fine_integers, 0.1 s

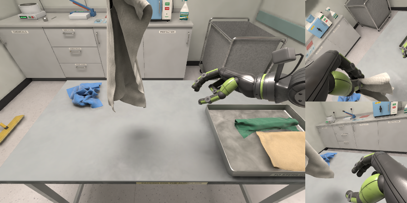R 441 -140 1075, 2 77 -64, 99 8 12, 40, tips 15 20 125, 23 75 126, 6 74 125, -10 40 66, -21 39 60. L 437 54 1332, 0 0 -100, -93 37 0, 0, tips 14 -39 125, 25 -52 126, 8 -52 126, -10 -43 56, -22 -42 51. Base. Head 0 42. Camera 105 -2 1347, 74 0 -67, 0 -100 0
44120,-14015,107488,-16065,-18358,-8786,3969,1478,1966,12466,2334,7461,12553,646,7410,12510,-973,4017,6638,-2076,3922,5975,43744,5374,133218,17585,-26023,33,0,1407,-3887,12508,2459,-5170,12615,756,-5155,12552,-1004,-4326,5571,-2185,-4157,5073,0,0,0,3,7334

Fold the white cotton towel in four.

44132,-13606,107272,-16070,-18352,-8783,3956,1498,1971,12463,2331,7468,12551,640,7390,12502,-983,4095,6596,-2126,3924,5977,43781,5464,133621,15961,-27043,13,28,1746,-6389,11434,2038,-3843,12076,547,-4067,11932,-996,-4285,5569,-2140,-4138,5101,2,2,0,3,7350
